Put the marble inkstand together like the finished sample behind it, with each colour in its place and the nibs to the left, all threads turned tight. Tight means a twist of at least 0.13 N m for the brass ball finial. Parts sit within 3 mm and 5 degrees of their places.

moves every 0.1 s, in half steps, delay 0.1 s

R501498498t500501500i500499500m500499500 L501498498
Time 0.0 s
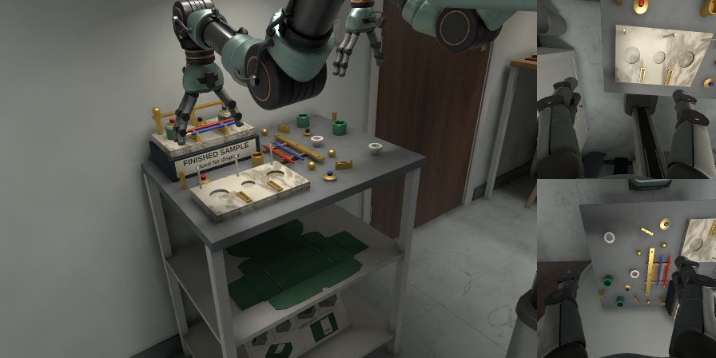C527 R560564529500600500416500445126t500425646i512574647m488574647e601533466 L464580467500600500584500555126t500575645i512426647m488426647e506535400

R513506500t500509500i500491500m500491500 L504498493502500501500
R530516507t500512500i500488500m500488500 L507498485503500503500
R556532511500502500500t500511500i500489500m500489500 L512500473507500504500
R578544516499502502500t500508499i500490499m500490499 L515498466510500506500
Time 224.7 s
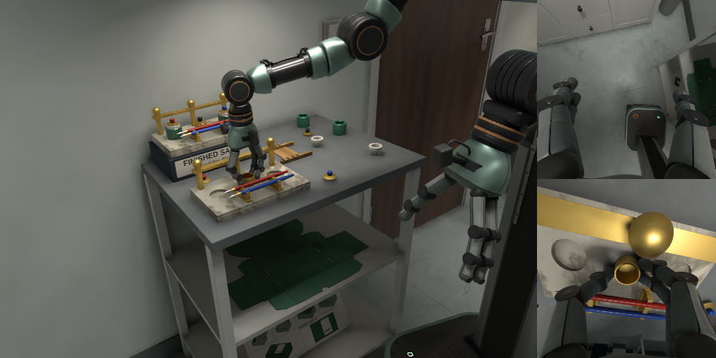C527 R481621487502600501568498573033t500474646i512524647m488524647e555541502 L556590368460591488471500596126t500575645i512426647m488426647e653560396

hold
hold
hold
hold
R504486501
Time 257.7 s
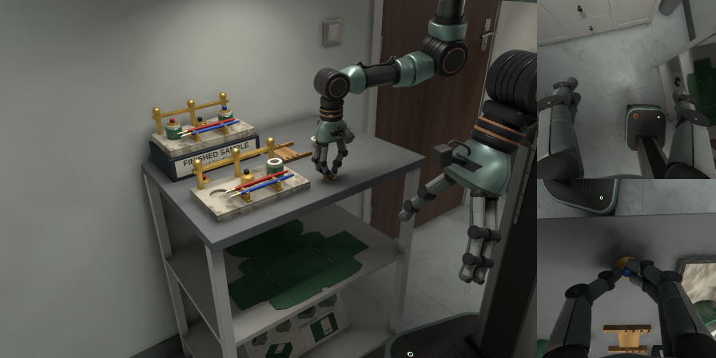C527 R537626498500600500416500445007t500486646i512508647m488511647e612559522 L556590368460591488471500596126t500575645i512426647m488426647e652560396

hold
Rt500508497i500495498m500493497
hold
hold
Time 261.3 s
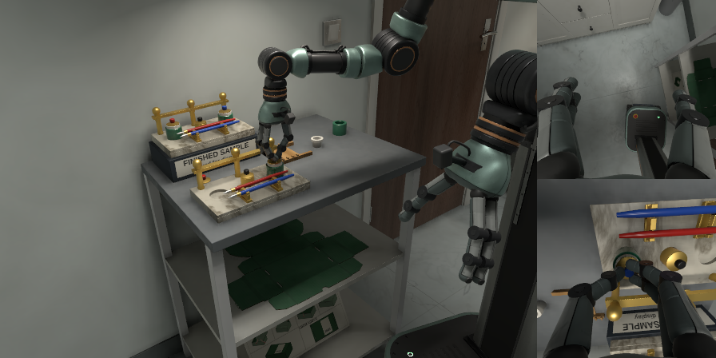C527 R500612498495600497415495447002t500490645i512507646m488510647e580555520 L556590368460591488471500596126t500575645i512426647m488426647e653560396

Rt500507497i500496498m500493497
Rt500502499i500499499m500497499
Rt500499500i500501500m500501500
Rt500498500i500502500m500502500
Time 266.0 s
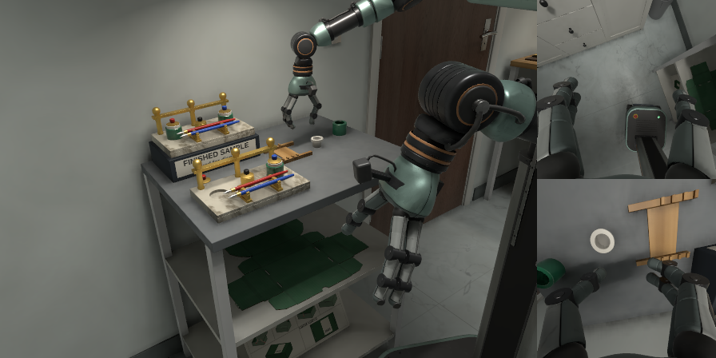C527 R522613559495600498408494461057t500462645i512536647m488536647e597521559 L525590360458591495487500599126t500575645i512426647m488426647e625560371

B558545443
B557544444
B556543445
B554541447
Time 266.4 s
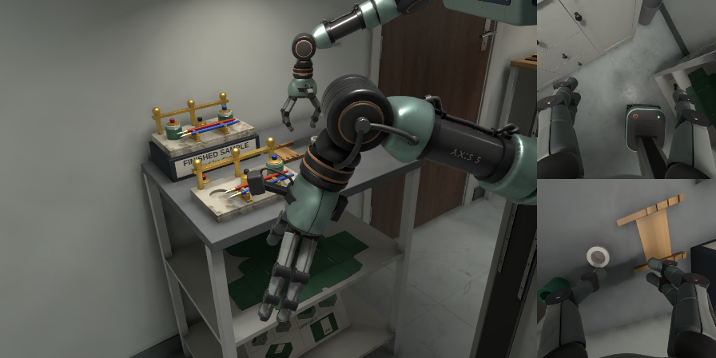C527 R522613554495600499403495476057t500462645i512536647m488536647e596521542 L494590356458591501502500600126t500575645i512426647m488426647e594560352

B548538452
B542533458
B538530462
B531524469
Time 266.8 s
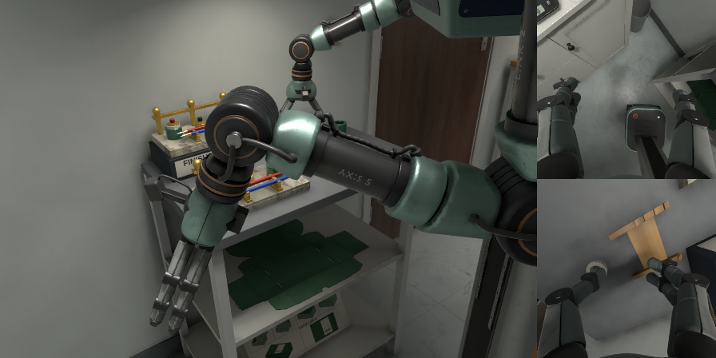C527 R520613549495600499401495490057t500462645i512536647m488536647e593521527 L465591357459591507516500599126t500575645i512426647m488426647e565560339

B522518478
B514512486
hold
hold
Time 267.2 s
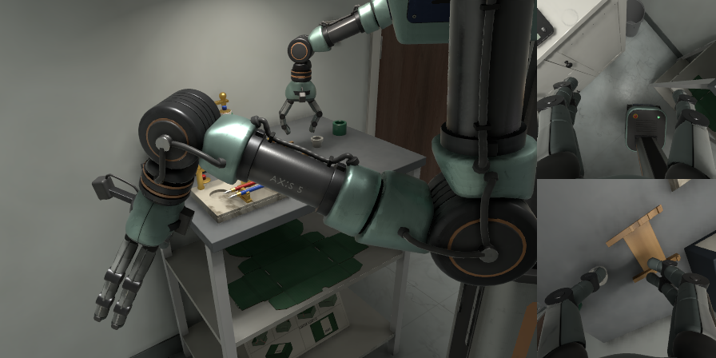C527 R520613546495600500400495497057t500462645i512536647m488536647e590521520 L451591359460591510523500597126t500575645i512426647m488426647e550560334

hold
hold
hold
hold
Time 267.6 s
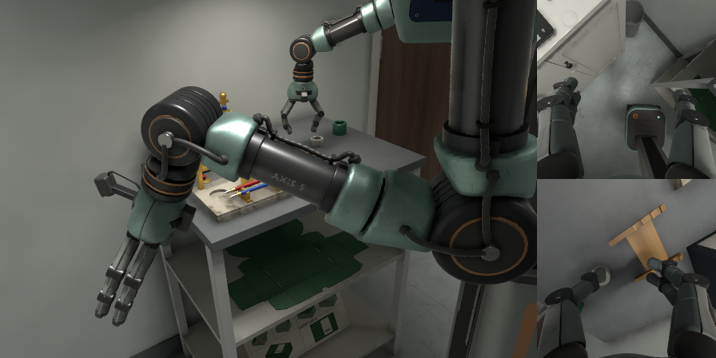C527 R521613547494600500400494497057t500462645i512536647m488536647e590521520 L452590359459591510523500597126t500575645i512426647m488426647e549560334

hold
hold
hold
hold
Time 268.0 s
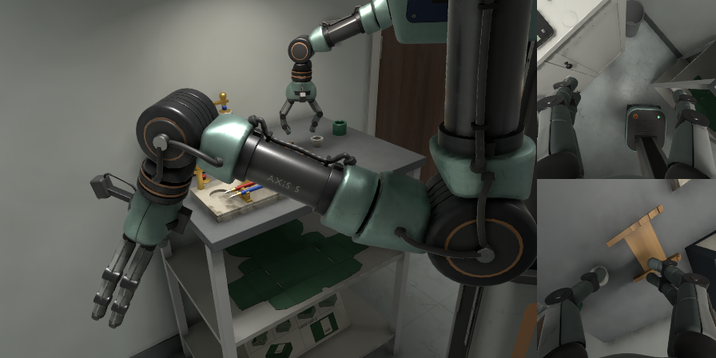C527 R520613547495600500400495497057t500462645i512536647m488536647e590521519 L451590359459591510523500597126t500575645i512426647m488426647e549560334

hold
R514498509500506500500
R528498523501512498500
R548498540501518498500
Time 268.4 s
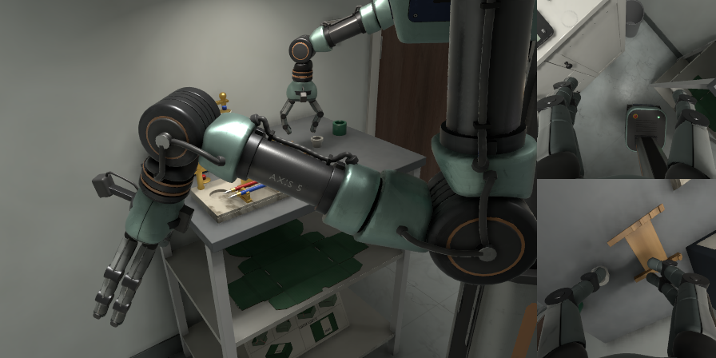C527 R520613547495600500400495497057t500462645i512536647m488536647e590520520 L452590359459591510523500597126t500575645i512426647m488426647e549560334

R561498551500522497500
R574498564500528497500
R582498574500532497500
R588498579500536497500
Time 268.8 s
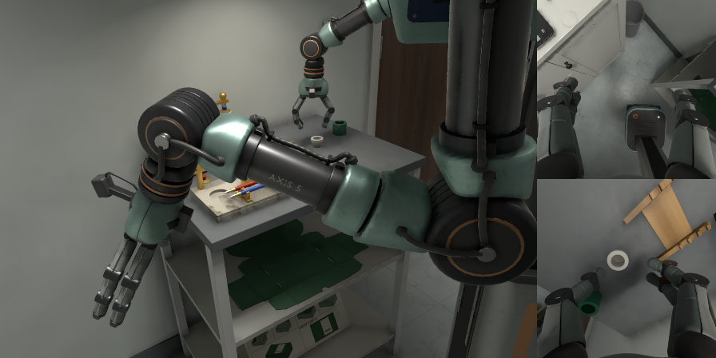C527 R530614556496600500401496511057t500462645i512536647m488536647e592512524 L451590359459591510523500597126t500575645i512426647m488426647e549560334

R585500573500534497500
R578502565500530497500
R563504553500524497500
R546508539500518497500
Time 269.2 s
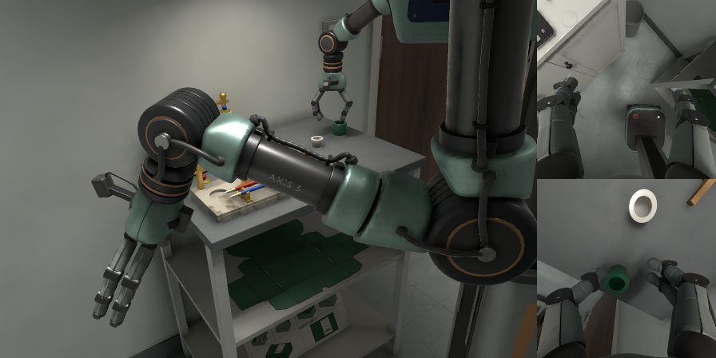C527 R547614572498600500406498534057t500462645i512536647m488536647e592508525 L451590359459591510523500597126t500575645i512426647m488426647e549560334

R531512526500512497500
R517510511
hold
hold
